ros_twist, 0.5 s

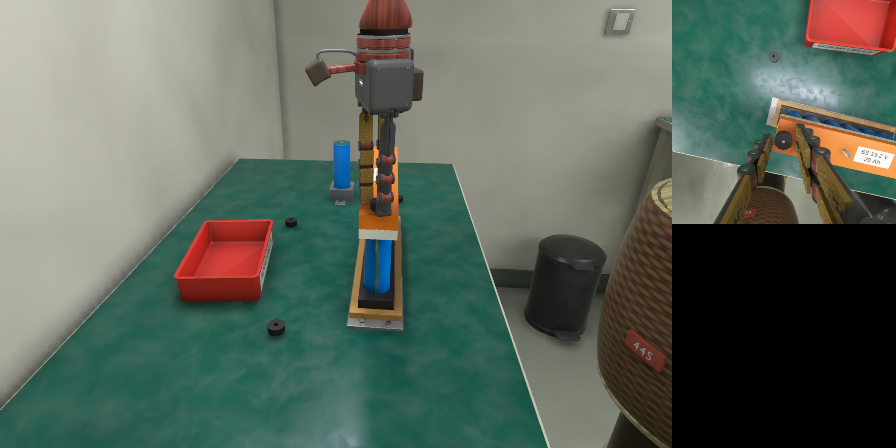R 544 -164 200, -1 0 -100, -6 -100 0, 34. Base. Camera 725 379 444, -19 -87 -45, -98 22 -1

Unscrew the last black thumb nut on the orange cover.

twist: {linear: {x: 0.001, y: 0.000, z: 0.001}, angular: {x: 0.00, y: 0.00, z: -0.05}}
gripper: {position: 0.014}
cmd_vel: {linear: {x: 0.000, y: 0.000}, angular: {z: 0.000}}
